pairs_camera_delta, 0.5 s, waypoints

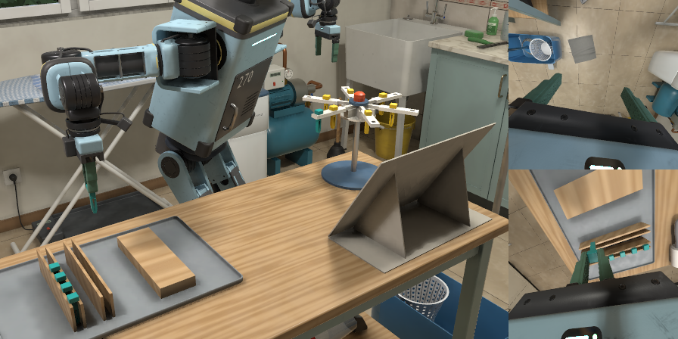R -354 33 1231, 0 91 41, 45 36 -81, 17. L 279 -442 2202, 1 91 42, -41 -38 83, 110. Base. Camera 770, 0 -91 -42

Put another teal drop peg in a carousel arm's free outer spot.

R: position x=+171 y=-98 z=+69 rotation rx=+0.4 ry=+12.4 rz=+4.9 grip=-8 | L: position x=+0 y=+0 z=+0 | base forward=+0 left=+0 turn_left=+0.0
